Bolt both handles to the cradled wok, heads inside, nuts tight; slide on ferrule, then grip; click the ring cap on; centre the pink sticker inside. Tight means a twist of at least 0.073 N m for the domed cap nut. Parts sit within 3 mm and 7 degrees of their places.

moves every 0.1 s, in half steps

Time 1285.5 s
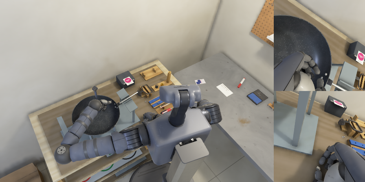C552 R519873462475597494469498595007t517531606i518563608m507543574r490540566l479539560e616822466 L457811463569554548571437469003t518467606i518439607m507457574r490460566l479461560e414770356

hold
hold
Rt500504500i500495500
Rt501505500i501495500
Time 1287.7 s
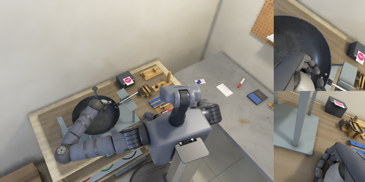C552 R519872461475597493469499595000t517536606i519554608m507544567r490541560l478541555e616822466 L457811463569554548571437469003t518467606i518439607m507457574r490460566l479461560e414770356

R500492500
R500494500
R500496500
hold
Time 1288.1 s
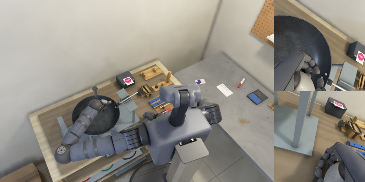C552 R519871461475597493468499595000t518535606i519554608m507544567r490541560l478541555e616822466 L457811463569554548571437469003t518467606i518439607m507457574r490460566l479461560e414770356

hold
R500490500
R500480500
R500474500507490499500
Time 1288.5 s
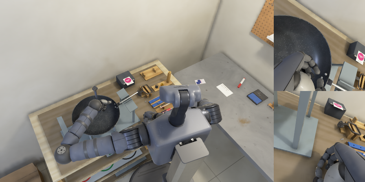C552 R519869461475597493468499595000t518535606i519554608m507544567r490541560l478541555e616821467 L457811463569554548571437469003t518467606i518439607m507457574r490460566l479461560e414770356

R500474500516480498500
R501478498527468499500e508476521
R502486496535456496500
R502488496540452494500
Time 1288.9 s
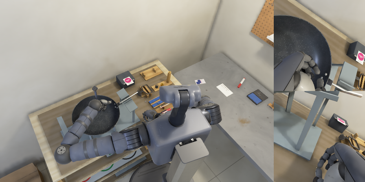C552 R519864462477597506447483583000t518535606i519554608m507544567r490541560l478541555e618817471 L457811463569554548571437469003t518467606i518439607m507457574r490460566l479461560e414770356

R500490496540454494500
R500492496540454494500e511472520
R502494496541454492500e508468521
R502496496542454490500
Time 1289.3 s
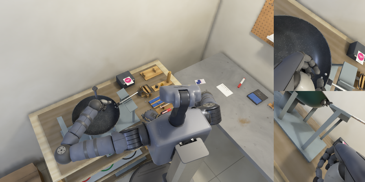C552 R520862462477593528422465551000t518535606i519554608m507544567r490541560l478541555e620811475 L457811463569554548571437469003t518467606i518439607m507457574r490460566l479461560e414770356

R502498496542454490500
R503500497542456490500e505472518
R503502499542456490500
R503502499544456491500
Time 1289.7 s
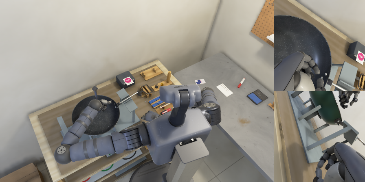C552 R520862462470583548408461510000t518535606i519554608m507544567r490541560l478541555e621805479 L457811463569554548571437469003t518467606i518439607m507457574r490460566l479461560e414770356

R503504499544458491500e499472517
R503506497542458490500
R503506499543458488500
R504508500544458489500e511484505
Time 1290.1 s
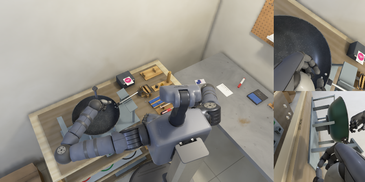C552 R520862462458567561409472468000t518535606i519554608m507544567r490541560l478541555e621799482 L457811463569554548571437469003t518467606i518439607m507457574r490460566l479461560e414770356

R504508500544456491500e524494495
R504510500542458490500e524494495
R504512502537462490500
R502516501525474494500
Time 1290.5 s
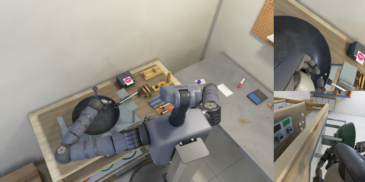C552 R520864462442550564423494436000t518535606i519554608m507544567r490541560l478541555e625797482 L457811463569554548571437469003t518467606i518439607m507457574r490460566l479461560e414770356

R502522501512488497500e505510494
R500522500e511522485
R502522501e511522485
R502516501500500500500e505516489
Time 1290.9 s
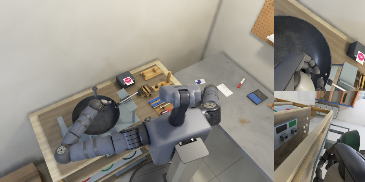C552 R520868462439547564427498432000t518535606i519554608m507544567r490541560l478541555e626800480 L457811463569554548571437469003t518467606i518439607m507457574r490460566l479461560e414770356

R500512500
hold
R498504499
R500502500
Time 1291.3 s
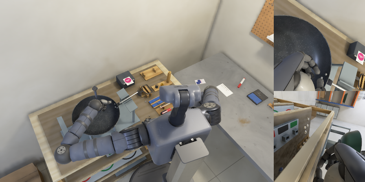C552 R520870462439547564427499432000t518535606i519554608m507544567r490541560l478541555e626802479 L457811463569554548571437469003t518467606i518439607m507457574r490460566l479461560e414770356

hold
hold
R500502500
hold
R500502500
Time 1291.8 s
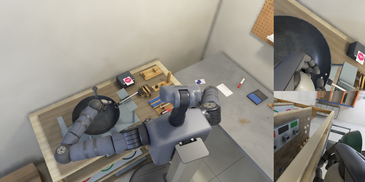C552 R520870462439547564427499432000t518535606i519554608m507544567r490541560l478541555e626802479 L457811463569554548571437469003t518467606i518439607m507457574r490460566l479461560e414770356

hold
hold
Rt499501500
Rt500501500i500499500
